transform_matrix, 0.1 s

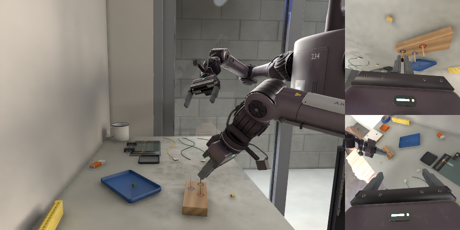R 462 -166 224, 36 66 -66, 73 -64 -24, 110. L 490 136 58, 44 -40 -81, 68 74 0, 8. Camera 614 761 330, -5 -98 -17, -100 5 1
right matrix: 0.578 0.731 0.362 0.462 0.396 -0.639 0.659 -0.166 0.713 -0.238 -0.659 0.224; gripper: 0.110
left matrix: -0.593 0.677 0.435 0.490 0.547 0.736 -0.400 0.136 -0.591 0.001 -0.807 0.058; gripper: 0.008

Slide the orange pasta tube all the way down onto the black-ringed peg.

right matrix: 0.578 0.731 0.363 0.462 0.396 -0.639 0.659 -0.166 0.714 -0.237 -0.659 0.224
left matrix: -0.598 0.677 0.428 0.490 0.550 0.736 -0.395 0.136 -0.583 -0.001 -0.813 0.056; gripper: 0.007
